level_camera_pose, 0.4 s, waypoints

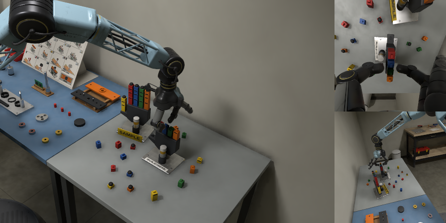R 59 853 1104, 3 100 4, 59 -5 81, 29, tips 0 -27 158, 30 119 162, 0 25 160, -30 122 159. Base. Camera 1022, 4 58 81, 100 -7 0
R515713526503600504559495581029t500500500i500500500m500500500r500500500 B500500500

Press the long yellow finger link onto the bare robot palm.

R512708505501600505525495597029i500506494r500502499
